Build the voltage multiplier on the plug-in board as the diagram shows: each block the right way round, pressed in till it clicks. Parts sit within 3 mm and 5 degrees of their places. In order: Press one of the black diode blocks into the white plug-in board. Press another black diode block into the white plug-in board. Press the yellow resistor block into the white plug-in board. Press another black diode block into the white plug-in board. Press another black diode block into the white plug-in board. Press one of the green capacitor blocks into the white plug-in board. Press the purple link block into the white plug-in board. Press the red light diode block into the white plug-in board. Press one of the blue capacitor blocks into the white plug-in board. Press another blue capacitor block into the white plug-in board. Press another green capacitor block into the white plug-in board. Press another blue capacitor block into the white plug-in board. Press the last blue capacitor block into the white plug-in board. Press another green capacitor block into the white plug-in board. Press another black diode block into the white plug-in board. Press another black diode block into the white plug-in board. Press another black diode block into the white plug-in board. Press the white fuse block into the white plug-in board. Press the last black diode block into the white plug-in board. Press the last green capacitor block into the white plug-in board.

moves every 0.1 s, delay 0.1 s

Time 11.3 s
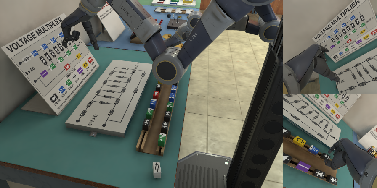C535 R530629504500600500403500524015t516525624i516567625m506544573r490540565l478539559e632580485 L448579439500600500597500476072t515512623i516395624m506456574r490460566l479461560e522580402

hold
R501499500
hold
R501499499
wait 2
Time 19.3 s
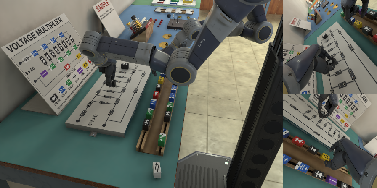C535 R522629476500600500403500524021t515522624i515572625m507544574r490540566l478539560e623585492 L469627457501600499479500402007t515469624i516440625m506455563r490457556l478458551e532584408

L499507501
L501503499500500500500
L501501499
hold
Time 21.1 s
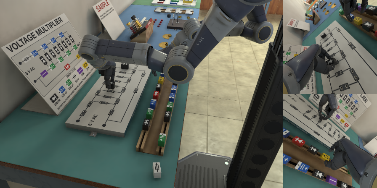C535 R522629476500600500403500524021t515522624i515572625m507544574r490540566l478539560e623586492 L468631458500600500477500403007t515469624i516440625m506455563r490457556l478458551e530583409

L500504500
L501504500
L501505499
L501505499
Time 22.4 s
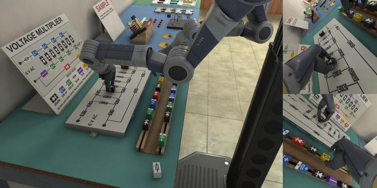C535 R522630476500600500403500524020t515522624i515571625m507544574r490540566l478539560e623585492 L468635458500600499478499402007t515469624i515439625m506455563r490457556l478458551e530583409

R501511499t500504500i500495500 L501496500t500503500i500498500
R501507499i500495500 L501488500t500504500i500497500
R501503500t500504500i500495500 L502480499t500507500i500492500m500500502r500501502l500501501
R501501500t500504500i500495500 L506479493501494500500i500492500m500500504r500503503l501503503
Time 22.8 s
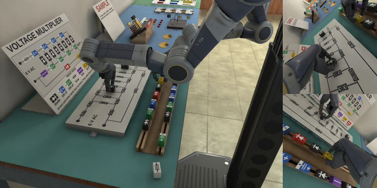C535 R522635475501600500403501524011t515528624i515565625m507544574r490540566l478539560e623586492 L468633458500600499478499403011t515472624i515436625m506455563r490457556l478458551e530583409

Rt500504500i500495500 L511482485501487500500m500500505r500502506l500501504
R501500499t500501499i500497499 L519488473500479500500m500500506r500501504l500501503
R501498499t500506498i501493497m500500499r500500498l501500499 L525493462500471500500m500500506r500500503l501501506
R501489499t501512497i502488496m500500497r500500497l501500497 L530497456501465500500m500501505r500500502
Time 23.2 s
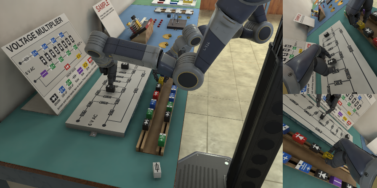C535 R522635475501600500403501524008t515530625i515562626m507544574r490540566l478539560e623585492 L473625451500600500497500400021t514478624i515429625m506455568r490460561l478460554e540588405

R500478500t501514496i502488496 L532499453500463500500m500501504r500500502
R495474505m500500497r500500497 L532501453500462500500m500500502r500500502
R488475511i502488496m500500497r500500497l501500498 L532501453500462500500m500500501r500500502
R478480520i502487496m500500497l501500498 L532503453500462500500r500500502
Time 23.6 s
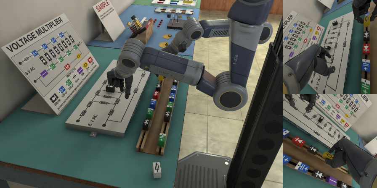C535 R522628476501600500403501524007t515531624i516561625m507544571r490540563l479539557e622586491 L486624431500600500550500414021t514478624i515428625m507456574r490460564l479461559e568594388

R471489527m500500497r500500497l500500498 L531505455500463500500r500500502
R469501528m500500497r500500497l500500498 L528507458500466500500
R471510527 L525508464500470500500
R479515521m500500497r500501498l500501498 L519508474500478499500
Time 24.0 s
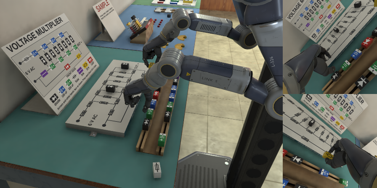C535 R510623487501600500403501524007t515531624i515561625m507544567r490540560l479539554e610591490 L499626410499600500589501454021t514478624i515428625m507456574r490460566l479461559e594586372

R487515513 L512506484500486499500
R494511506 L506503493499493500500
R499507502m500501498r499501499l500501498 L503501498
R501503500 L501500499500500500500
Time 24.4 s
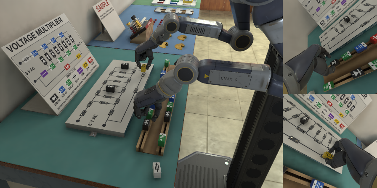C535 R503629493501600500403501524007t515531624i515561625m507544564r491541558l479540553e604592489 L505629402500600500597500476021t514478624i515428625m507456574r490460566l479461559e604580371

hold
Rr500501499l500501499
hold
R501500500500500501500
R500501500
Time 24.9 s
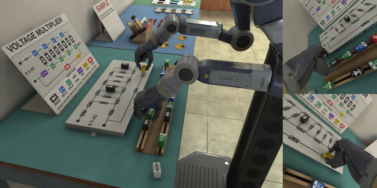C535 R503630493501600500403501524007t515531624i515561625m507545563r490542556l478542551e605592489 L505629402500600500597500476021t514478624i515428625m507456574r490460566l479461559e604580371

R500502500499500502500
R500503500
R501504500
R501505500
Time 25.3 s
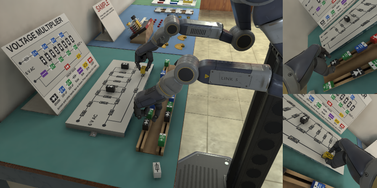C535 R503631493499600499403499524007t515531624i515561625m507545563r490542556l478542550e606592489 L505629402500600500597500476021t514478624i515428625m507456574r490460566l479461559e604580371

R501505500
R500505500
R501505500
R501505500
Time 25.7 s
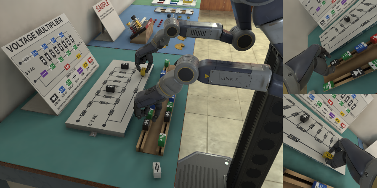C535 R503634493499600499403499524007t515531624i515561625m507545563r490542556l478542550e606592489 L505629402500600500597500476021t514478624i515428625m507456574r490460566l479461559e604580371

R501504500
hold
R501503500
hold
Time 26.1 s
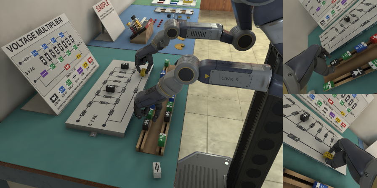C535 R503635493498600499403499524007t515531624i515561625m507545563r490542556l478542550e606592489 L505629402500600500597500476021t514478624i515428625m507456574r490460566l479461559e604580371

hold
R501502500t500506499i501493498 L500506501t501496500i500504500
R501501500t500501500i500499500 L500513501
Rt500498500i500501500 L499514501t501496500i500504500
R501499500t500497500i500503500 L500512500t500497500i500504500
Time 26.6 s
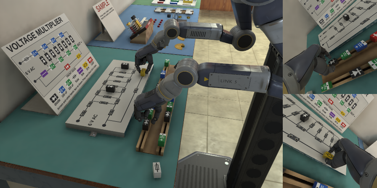C535 R502634493498600499403499524008t515530624i515561626m507545563r490542556l478542550e606592489 L505633402500600500597500476016t515475624i516431625m507456574r490460566l479461559e604580371

R501490500t500496500i500504500 L501509500t500497500i500504500
R502480500t500492500i500510500m500500502r500499502l500499501 L501505500t500497500i500505500
R509479501t500495500m500501504l501498505 Lt500497500i500505500
R520482503t500496500i500506500m499499506r500499506l500498504 Lt500497500i500505500
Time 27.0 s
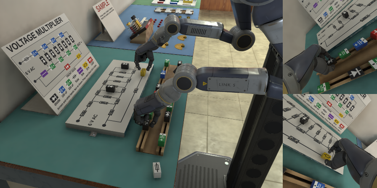C535 R503629493498600499403499524018t515524624i515568626m507545564r490541557l478541551e606592489 L504636402500600500597500476010t515472624i516436625m507456574r490460566l479461559e604580371

R534488506501500499500m499500506l501498506 Lt500496500i500505500
R547494509m499499505 L501497500t500499500i500503499
R554500510m500500502r500500502l501499504 L501488500t500494498i501507497m500500499r500500499l500499499
R556504510m500500502r500500502 L500478501500501500500t501488497i502512496m500500497r500500497l500500497
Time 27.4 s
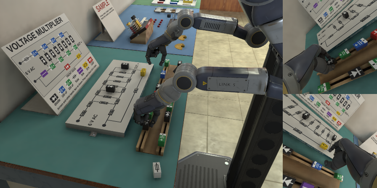C535 R520625496499600500403499524022t515522624i515572626m506544571r490541562l479539557e619587487 L504635402500600500597500476008t515471625i515439626m507456574r490460566l479461559e603580371

R553507510501500500500m500500502r500500502 L496473506500506499500t501486496i502512496l501500497
R546509509r500500502 L490473512500512499500t501486496m500500497r500500497l501500497
R533508506m500500502r500500502 L481480521500521500500i502512496m500500497r500500497l501499497
R520506504 L473489530500530500500m500500497
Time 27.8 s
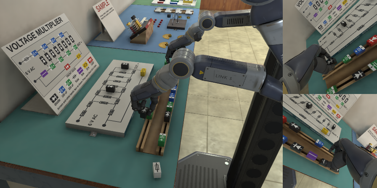C535 R542628500499600501403499524022t515522624i515572626m506544573r490541565l479539559e642571483 L501624406500600500593500463007t515470624i516440625m507456571r490460562l479461556e599583371

R509503502m500500501 L468495535500535500500m500500497r500500497l500500498
Rm500499501 L467498537500537500500m500500497r500500497l500500498
R500500500 L467499538500538500500
L467499538500539500500m500500497r500499498l500499498
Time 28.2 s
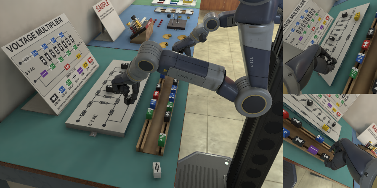C535 R545629501499600501403499524021t515522624i515572626m506544574r490541566l479539559e647566483 L488622422500600500561499421007t515470624i516440625m507456567r490460559l479460553e576593382

R501500500 L466499537500539500500
L467499536500538501500m500500497
L470505533501534501500m500499498r499499499l500499499
L474511529501530501500
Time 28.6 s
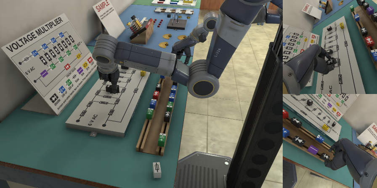C535 R545629501499600501403499524021t515522624i515572626m506543574r490541566l479539559e647566483 L473622439500600500506500400007t515470624i516440625m507456564r491459557l479459552e546591402

L482515521500522501500
L489515512500514501500r500499499l500499500
L496512505
L500507501500501500500
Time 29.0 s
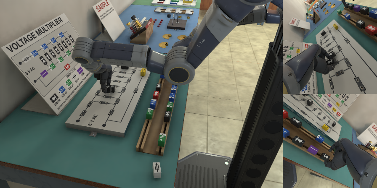C535 R545629501499600501403499524021t515522624i515572626m506543574r490541566l479539559e647565483 L465629447500600500477500403007t515469624i516440625m507455563r490458556l478458551e530583407

L501503500500500500500
hold
hold
hold
L502501500500499501500
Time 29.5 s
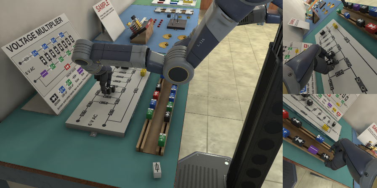C535 R545629501499600501403499524021t515522624i515572626m506543574r490541566l479539559e647566483 L465630447500600500476500403007t515469624i516440625m507455563r490458556l478458551e529582408

L502502501500498501500
L501503501
L501504500
L501505500
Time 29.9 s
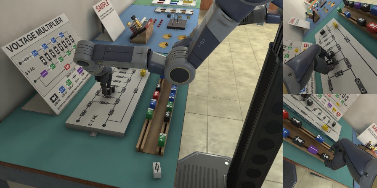C535 R545629501499600501403499524021t515522624i515572626m506543574r490541566l479539559e647566483 L465631448500600500478500402007t515469624i516440625m507455563r490458556l478458551e530583407

L501506500
L501505499
L501505499
L501505500
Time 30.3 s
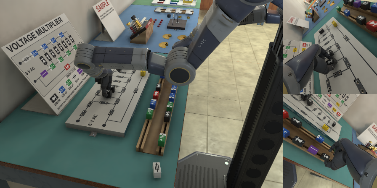C535 R545629501499600501403499524021t515522624i515572626m506543574r490541566l479539559e647566483 L465634448500600500478500402007t515469624i516440625m507455563r490458556l478458551e530583407

L501504500
hold
hold
R500506500t500503501i499495500 L501501500t501490497i501509497r500499500
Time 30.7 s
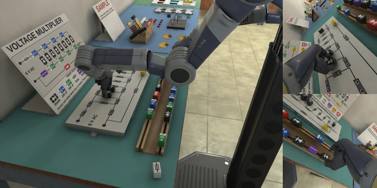C535 R545629501499600501403499524021t515522624i515572626m506543574r490541566l479539559e647566483 L465635448499600500478500402007t515470624i516440625m507455563r490458556l478458551e530583407

R500512499499500499500t500504501 L501500500t500497499i500503499
R501514499t500504500i500494500 L501499500t500501500i500499500r500501500
R501512500t500506500i500494500 L501497500t500502500i500498500r500501500
R501507500t500506500i500494500 L501488500t500503500i500496500
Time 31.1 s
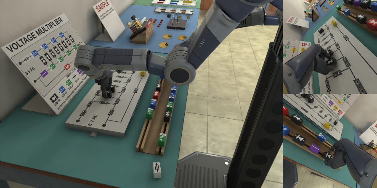C535 R545634501501600500403501524015t515525625i515567626m506543574r490541566l479539559e646567484 L465635448500600500478500402009t515471624i516439625m507455563r490458556l478458551e530583407

R501503500t500505500i500494500 L502479499t500504500i500495500
Rt500505500i501493500 L508477495t500511500i499486500m500502503r500500503l501502502
Rt500501499i500498499 L516481489m500501503r500501504l500501503
R501500499t500506498i501493498m500500499r500500499 L526488481m500502508r500501507l500501504
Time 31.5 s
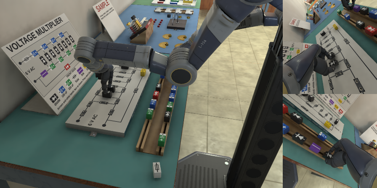C535 R545635501500600500403500524008t515530625i515562626m506543574r490541566l479539559e646567484 L468627446499600500478500402021t515478624i515430625m507456564r490459558l478459552e531584407

R501499499t501512496i502489496m500500497r500500497l500501498 L536494474i500496500m499501507l500501503
R501489499t501516495i502486495l501500497 L542497470500501499500m499500506r500500504l501502504
R499478499500499500500m500500497r500500497 L544499468m500499504r500500502
R493473496500495500500t501514496m500500497r500500497l501501497 L545503468r500500502l501501503
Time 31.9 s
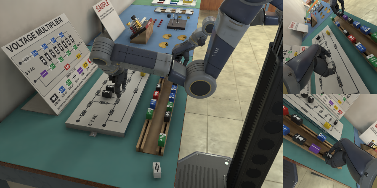C535 R545632501500600500403500524006t515531624i515561625m506543572r490541563l479539557e646567484 L483624435499600500477500403028t515483624i515423625m506457572r490459564l479461557e544590401

R484474492500490500500m500500497l501500497 L545506469l500500502
R470481487500482500500m500500497r500500497 L541508471500501500500m500500501
R458488482500475500500t502514496m500500497r500500497l500500498 L535508475
R451495478500470500500 L525507481
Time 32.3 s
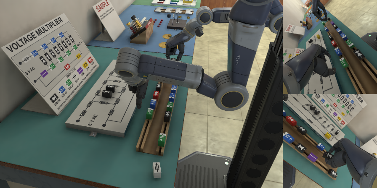C535 R535623496500600500400500502006t515531624i515561625m506544568r490540560l480539554e641573491 L502627421499600500477500403029t515484624i515423625m507456574r490459566l479461559e563594391

R448498476500468500500i502487496m500500497r500501497l500501498 L516506488
R447499476500468500500 L508504494
R447499476500468500500m500500497l500501499 L503501498
R447499475500468501500
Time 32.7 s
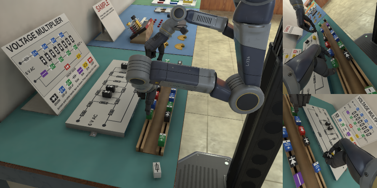C535 R512622486501600500411501455006t515531624i515561625m506544565r491541557l479540552e611590495 L508629417499600500477500403029t515484624i515423625m507456574r490459566l479461559e572594387

R447498475500468501500m500501498r499501499l500501499
R448498476500468501500
R448498478500469501500
R452504479500471501500
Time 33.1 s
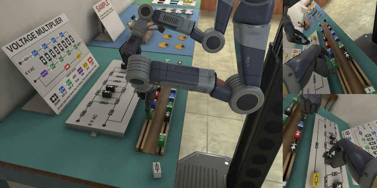C535 R488622476501600500443501418007t515531624i515561626m506545563r490542556l479541551e575592484 L508629417499600500477500403029t515484624i515423625m507456574r490459566l479461559e572594387

R459511482500474501500
R471515487500481501500
R482515492500489501500
R493511496500495501500
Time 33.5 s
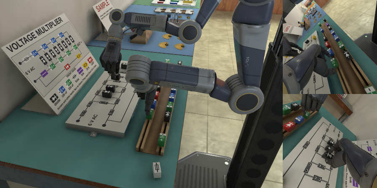C535 R472628468501600500474500403007t515531624i515561626m506545563r490542556l479541551e550583482 L508629417499600500477500403029t515484624i515423625m507456574r490459566l479461559e572593386

R499506499
R501503500
hold
hold
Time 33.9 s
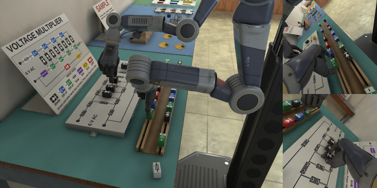C535 R470630468501600500477500403007t515531624i515561626m506545563r490542556l479541551e547581482 L508629417499600500477500403029t515484624i515423625m507456574r490459566l479461559e572593386

hold
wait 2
R501500500499501501500
R501501500498501501500
R501503500498501501500
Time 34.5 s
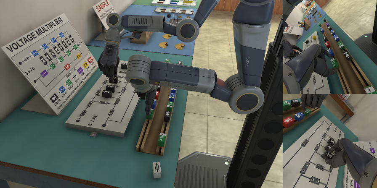C535 R470630468500600500476499403007t515531624i515561626m506545563r490542556l479541551e548581482 L508629417499600500477500403029t515484624i515423625m507456574r490459566l479461559e572594386

R501505500
R501505500
R501504500
R501505500
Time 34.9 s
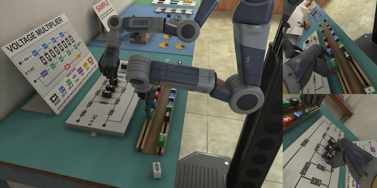C535 R470632468499600498475498403007t515531624i515561626m506545563r490542556l479541551e548582483 L508629417499600500477500403029t515484624i515423625m507456574r490459566l479461559e572594387

R501505500
R501504500
R501503500
R501503500
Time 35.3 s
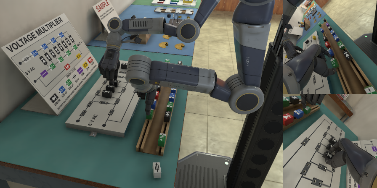C535 R470635468499600498475498403007t515531624i515561625m506545563r490542556l479541551e548582483 L508629417499600500477500403029t515484624i515423625m507456574r490459566l479461559e572593386

hold
hold
R501501500t501507498i501493498 L500509500500501499500t500495500i500505500
R501500500t499500500i500499500 L500518501
